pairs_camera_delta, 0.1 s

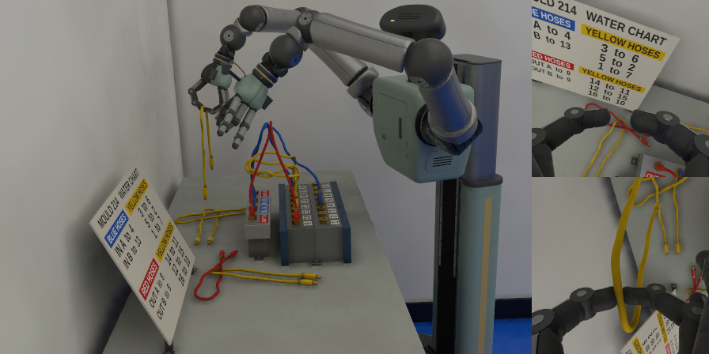R -188 -195 1895, -40 90 17, 90 42 -12, 1, tips 0 -11 128, 23 78 145, 0 8 129, -23 78 145. L -110 -115 1481, -67 73 15, -21 -38 90, 17, tips 0 18 129, 23 -102 129, 0 -16 131, -23 -101 131. Base. Camera 726, -5 -95 -30

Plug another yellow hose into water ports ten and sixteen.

R: position x=+1 y=-10 z=+29 rotation rx=-3.1 ry=+7.7 rz=+0.9 grip=-1 thumb thumb_x=+0 thumb_y=+17 thumb_z=-12 index index_x=+0 index_y=+0 index_z=+0 middle middle_x=+0 middle_y=-27 middle_z=-21 ring ring_x=+0 ring_y=+0 ring_z=+0 | L: position x=+0 y=+0 z=+0 rotation rx=-0.1 ry=+0.0 rz=-0.1 grip=+1 thumb thumb_x=+0 thumb_y=+0 thumb_z=+0 index index_x=+0 index_y=-1 index_z=+0 middle middle_x=+0 middle_y=+0 middle_z=+0 ring ring_x=+0 ring_y=-2 ring_z=-2 | base forward=+0 left=+0 turn_left=+0.0
